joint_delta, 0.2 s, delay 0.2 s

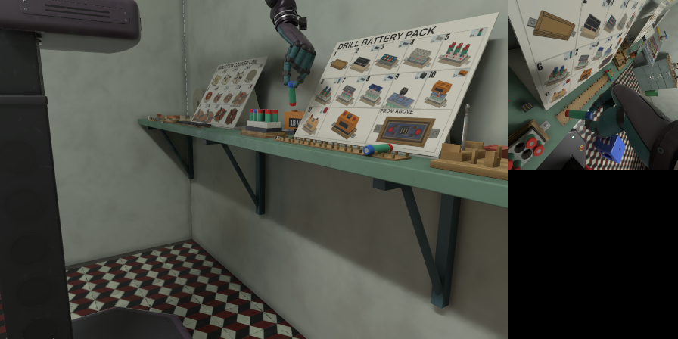R joints -16 50 -32 99 -6 35 69, 502 -135 952, -25 13 -96, 26 -94 -20, 5, tips 15 32 124, 16 60 125, 6 45 63, -10 43 56, -22 42 51. Torso joints 797. Base. Camera -65 -871 907, 52 83 -19, 85 -53 0

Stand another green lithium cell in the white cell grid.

R345639479291456836571495t502516495i502485495m500499500r500499500l500500500 B500500500
